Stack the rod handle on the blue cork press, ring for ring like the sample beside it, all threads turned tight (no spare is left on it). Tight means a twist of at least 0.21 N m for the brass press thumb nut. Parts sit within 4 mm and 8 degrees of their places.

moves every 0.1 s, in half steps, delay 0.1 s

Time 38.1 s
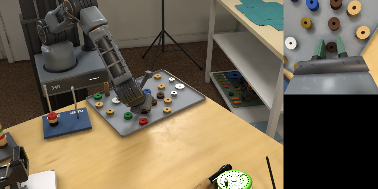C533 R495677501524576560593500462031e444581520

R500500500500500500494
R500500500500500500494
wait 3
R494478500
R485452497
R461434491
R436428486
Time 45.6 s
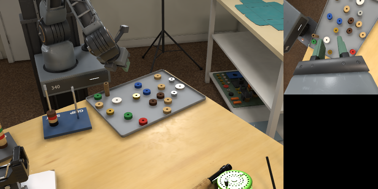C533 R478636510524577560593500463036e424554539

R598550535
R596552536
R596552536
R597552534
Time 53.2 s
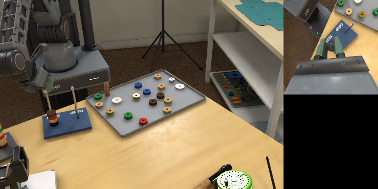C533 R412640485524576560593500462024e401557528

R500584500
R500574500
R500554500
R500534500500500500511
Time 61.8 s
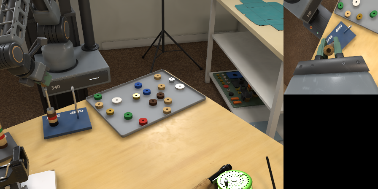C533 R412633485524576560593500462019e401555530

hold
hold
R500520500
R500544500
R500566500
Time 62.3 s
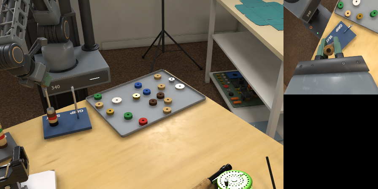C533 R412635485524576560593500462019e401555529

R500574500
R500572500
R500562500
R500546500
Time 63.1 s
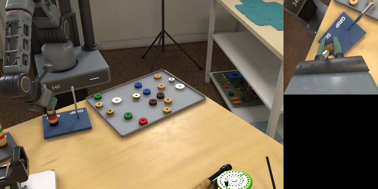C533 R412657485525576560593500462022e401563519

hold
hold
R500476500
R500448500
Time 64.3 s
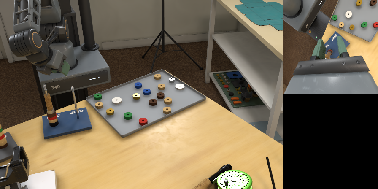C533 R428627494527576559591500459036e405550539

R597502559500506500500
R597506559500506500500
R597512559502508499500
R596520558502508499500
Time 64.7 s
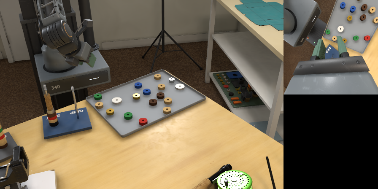C533 R449628507529577558589500455036e409547547

R593530558500506500500
R592536556500506500500
R592540556502508499500
R591542554500508497500
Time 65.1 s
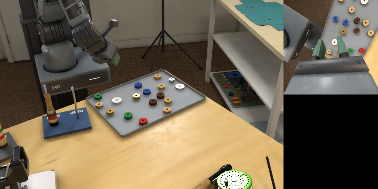C533 R469634520531577556587501451036e415547550

R591544554499506498500
R592544553500506500500
R591544554500508500500
R591544554500508500500
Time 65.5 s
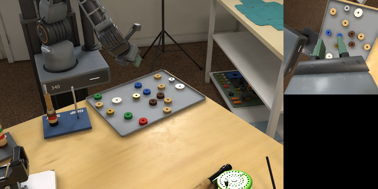C533 R488643531534576555585501447036e424549550

R591542554502506499500
R592544553500506497500
R592544556499508498500
R589544556500508500500
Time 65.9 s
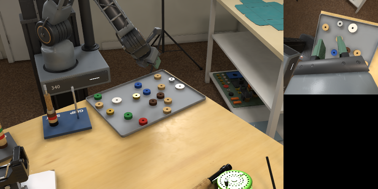C533 R508652543536576553582500443036e436555549

R586546553500506500500
R578548546499506498500
R551548530
R524544513
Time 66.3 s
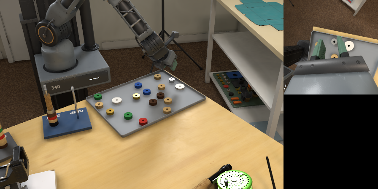C533 R525662554538577552580500440036e449562552

R508528504
hold
R499502498
hold
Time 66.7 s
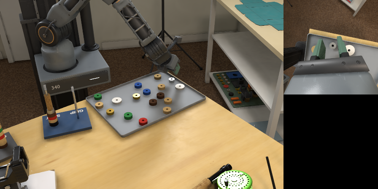C533 R527667555539577551580500440036e453566552

hold
hold
R503524500
R503544500
R501548502
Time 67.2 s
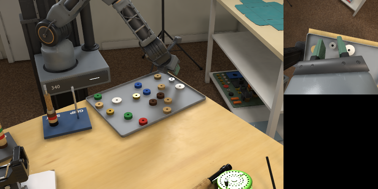C533 R527668555539577551580500440036e454567551

R500538500
R500522500
hold
hold
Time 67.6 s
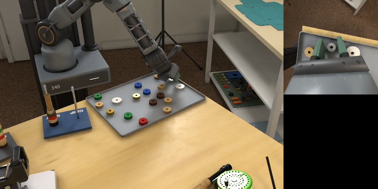C533 R527677555539577551580500440036e458572550

R500500500500500500494
hold
hold
R500498500
hold
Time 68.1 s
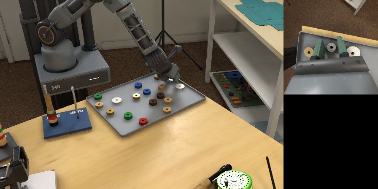C533 R527677555539577551580500440036e458572550

R500500500502500499494
hold
R500500500500500500494
hold
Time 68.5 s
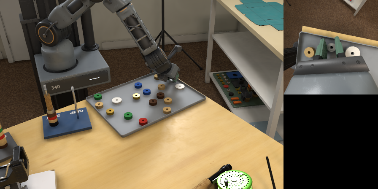C533 R527677555539576552580500440025e458572550

R500500500500500500494
hold
hold
R495480497
R484458490
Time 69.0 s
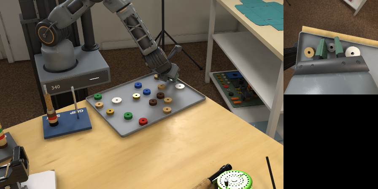C533 R527676555539576552580500440024e458572550

R458450475500498500500
R434456459500496500500
R421462449501494502500
R414466447500494503500
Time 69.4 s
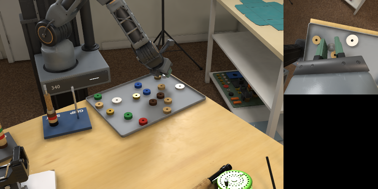C533 R517666548539576552581499441024e450565549

R411468447498494501500
R411468447500494500500
R412468446500492500500
R412468446501492502500
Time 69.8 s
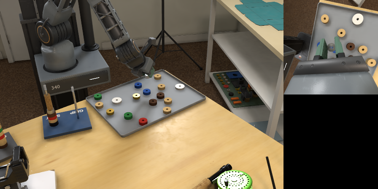C533 R498659537536576554583500444024e438557545

R412468446500494503500
R412468446498494501500
R411468447500494500500
R412468446500492500500
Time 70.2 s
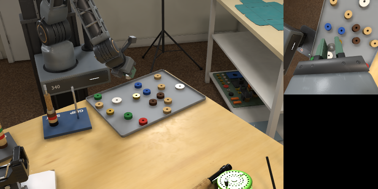C533 R479652526534576555585499448024e426552544

R412468446
R412468446500494503500
R412468446500492503500
R412468446500492500500
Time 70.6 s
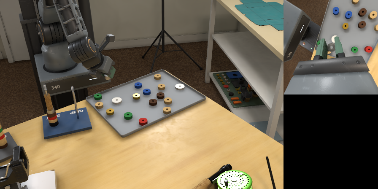C533 R460645514531576556588500452024e417550543

R412468446500494500500
R411468444501494502500
R414468444501494502500
R414468444500494500500
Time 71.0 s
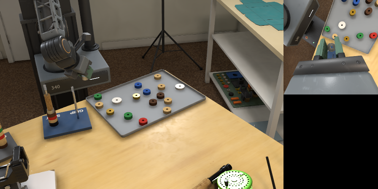C533 R441638503529576558590500456024e410550541

R412468446498492501500
R412468446
R414468447501494502500
R422474451500494500500
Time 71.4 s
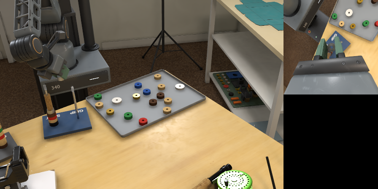C533 R422631491526576559591500459024e405551537

R443494464500494500500
R468510480
R487512490
hold
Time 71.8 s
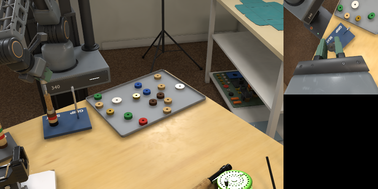C533 R412630485525576560593500462024e401554532

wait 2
R500502500
R500504500
R500508500
R500510500
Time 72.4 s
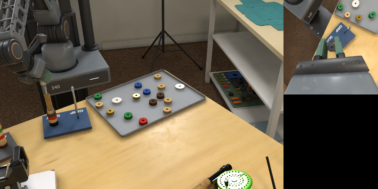C533 R412630485524576560593500462024e401554531

R500510500
R498510501
R500508500
R500504500
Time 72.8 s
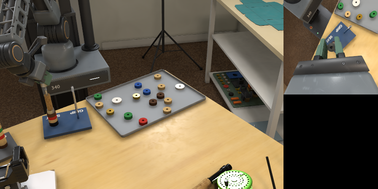C533 R412633485524576560593500462024e401555530

hold
hold
R500522500
R500542500
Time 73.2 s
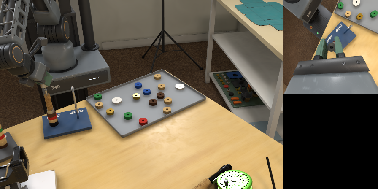C533 R412633485524576560593500462024e401555530

R500542500
R500530500500500500511
R500516500
hold
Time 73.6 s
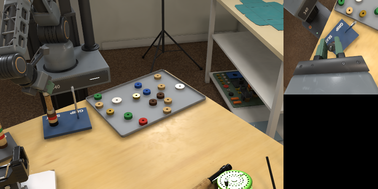C533 R412642485524576560593500462024e401557527

R500500500
hold
hold
hold
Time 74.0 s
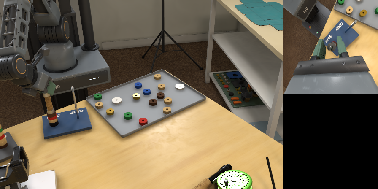C533 R412642485524576560593500462035e401558526

hold
R500476500
R505452503500500500516
R524436516
R546434529
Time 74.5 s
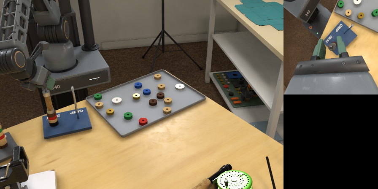C533 R413635485524576560593500462035e401556529

R569458544
R583490555
R587518557
R586534556
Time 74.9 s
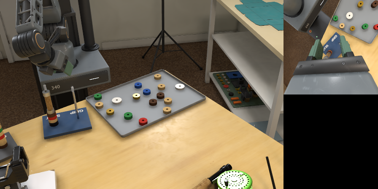C533 R428628495524576560593500462051e405550539

R582550551
R578560549
R574568547
R573570546
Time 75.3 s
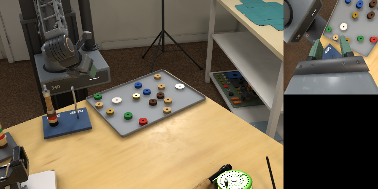C533 R446640506524576560593501462051e411550541

R571570544
R571570544
R567570543
R559570536
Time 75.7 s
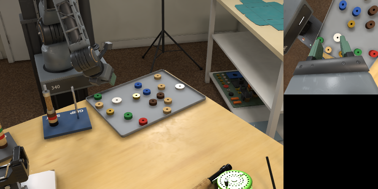C533 R461654516524576560593501463051e420553538

R538560523
R516548510
R504528502
hold
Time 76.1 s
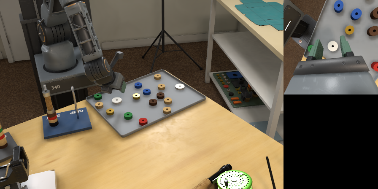C533 R468666521524576560593501462051e428559533

hold
hold
R499524498
R499546498
R499548498
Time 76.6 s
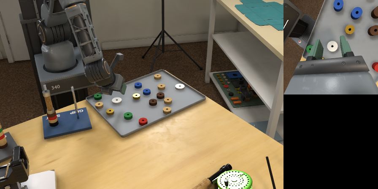C533 R468668521524576560593500462051e429560531

R499538498
R499522498
R500508500
hold
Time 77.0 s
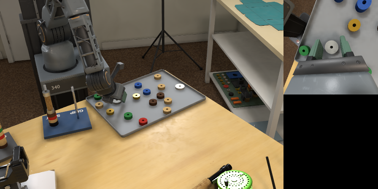C533 R468677520524576560593500462051e432565527

R500500500500500500494
R500500500
hold
hold
hold
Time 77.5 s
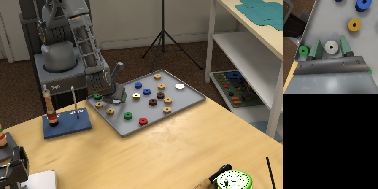C533 R468677520524576560593500462051e432565527

R500500500500500500494
hold
R500500500500500500494
hold
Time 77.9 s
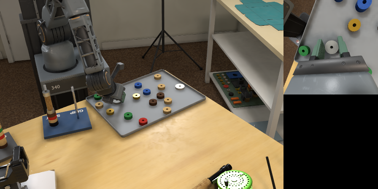C533 R468677520524576560593500462039e432565527

R500500500500500500494
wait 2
R499476498
R495450497
R478428487
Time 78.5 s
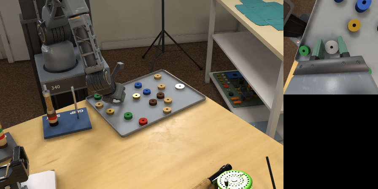C533 R468675520524576560593500462038e431564528

R461416475
R445412466
R436418462
R435420458
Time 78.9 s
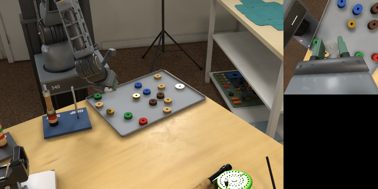C533 R460658516525576560592500462038e421555535

R435420458
R434420459
R433422457
R430428454
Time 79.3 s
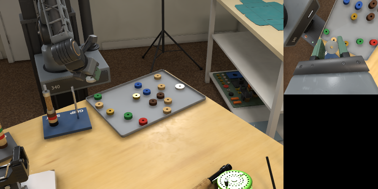C533 R446640507525576560592500462038e412550541

R425436451
R418454446
R413472443
R411492441
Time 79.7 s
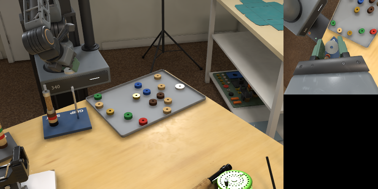C533 R430626496525576560592500462038e406549541

R417508445
R444524461
R469532479
R488522492
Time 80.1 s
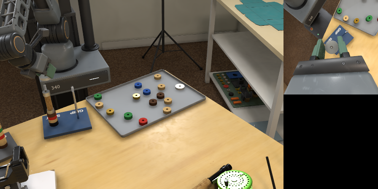C533 R413627486525576560592500462038e401553533

hold
hold
hold
R502502499
R500506500
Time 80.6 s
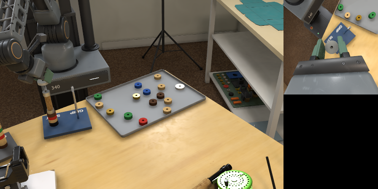C533 R412630485524576560593500462038e401554531

R500508500
R500510500
R500510500
R500510500
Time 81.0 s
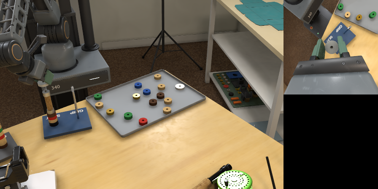C533 R412631485524576560593500462038e401555531

R500508500
hold
hold
hold
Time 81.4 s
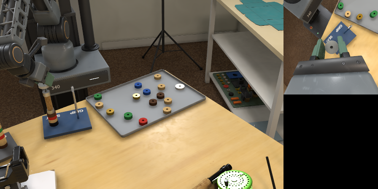C533 R412633485524576560593500462038e401555530

R500512500
R500524500
R500526500
R500520500500500500512
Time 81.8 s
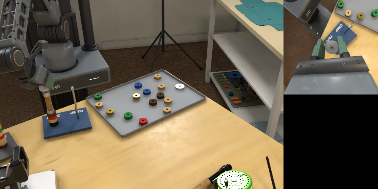C533 R412636485524576560593500462038e401556529

hold
R500504500
hold
hold
